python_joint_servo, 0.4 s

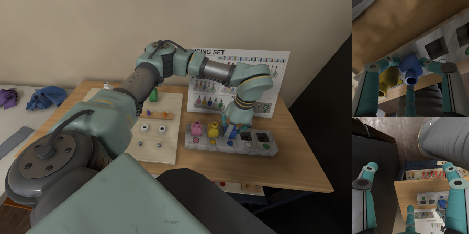R joints 155 48 -137 130 -81 88 124, 335 -255 1122, 0 0 -100, 0 100 0, 142, tips 0 -82 147, 71 41 147, -71 41 147. L joints 88 29 -92 103 -126 106 -14, 482 107 932, 0 0 -100, 57 -82 0, 48, tips 0 30 146, 29 -17 147, -27 -16 147. Torso joints 371. Base. Head 41 49. Camera 85 50 1403, 50 43 -75, 65 -76 0
right.servo_j([2.699, 0.841, -2.390, 2.271, -1.409, 1.539, 2.160])
right.gripper.move(0.142)
right.move_thumb(0.000, -0.082, 0.147)
right.move_index(0.071, 0.041, 0.147)
right.move_middle(-0.071, 0.041, 0.147)
left.servo_j([1.543, 0.505, -1.610, 1.802, -2.194, 1.847, -0.247])
left.gripper.move(0.048)
left.move_thumb(0.000, 0.030, 0.146)
left.move_index(0.029, -0.017, 0.147)
left.move_middle(-0.027, -0.016, 0.147)
torso.move(0.371)
base.move(0.000, 0.000, 0.000)
head.move(0.712, 0.849)

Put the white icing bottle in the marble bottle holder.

right.servo_j([2.700, 0.840, -2.389, 2.272, -1.408, 1.538, 2.161])
left.servo_j([1.672, 0.609, -1.586, 1.878, -2.109, 1.932, -0.319])
left.gripper.move(0.071)
left.move_thumb(0.000, 0.043, 0.146)
left.move_index(0.038, -0.022, 0.147)
left.move_middle(-0.038, -0.022, 0.147)
head.move(0.710, 0.849)
